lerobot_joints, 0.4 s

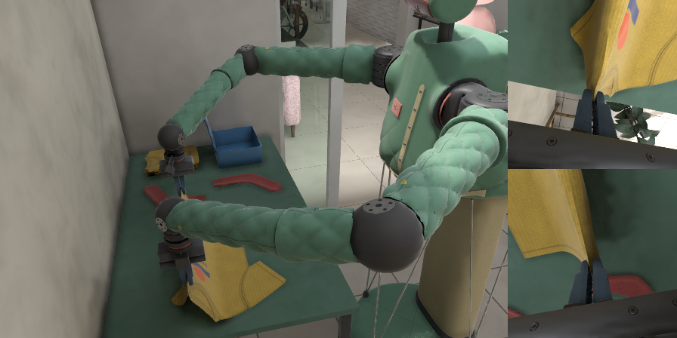R joints 91 40 -104 91 90 -76 -38, 854 -202 143, 0 0 -100, 100 -1 0, 4. L joints 93 41 -107 91 92 -75 -42, 859 236 143, 0 0 -100, -100 1 0, 4. Torso joints 705. Base. Camera 791 1054 923, -13 -85 -50, -98 19 -7
{"right_j1.pos": 91.0, "right_j2.pos": 39.5, "right_j3.pos": -103.8, "right_j4.pos": 91.2, "right_j5.pos": 90.0, "right_j6.pos": -76.5, "right_j7.pos": -38.0, "right_grip.pos": 3, "left_j1.pos": 92.9, "left_j2.pos": 41.4, "left_j3.pos": -106.6, "left_j4.pos": 90.6, "left_j5.pos": 91.7, "left_j6.pos": -74.9, "left_j7.pos": -41.9, "left_grip.pos": 3, "t1.pos": 705.0, "forward.pos": 0.0, "left.pos": 0.0, "turn_left.pos": 0.0}

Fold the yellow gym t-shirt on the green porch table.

{"right_j1.pos": 94.5, "right_j2.pos": 39.0, "right_j3.pos": -102.0, "right_j4.pos": 89.4, "right_j5.pos": 93.6, "right_j6.pos": -80.8, "right_j7.pos": -39.7, "right_grip.pos": 0, "left_j1.pos": 97.0, "left_j2.pos": 40.8, "left_j3.pos": -105.7, "left_j4.pos": 89.1, "left_j5.pos": 95.2, "left_j6.pos": -78.6, "left_j7.pos": -43.5, "left_grip.pos": 1, "t1.pos": 704.6, "forward.pos": 0.0, "left.pos": -0.2, "turn_left.pos": 0.0}
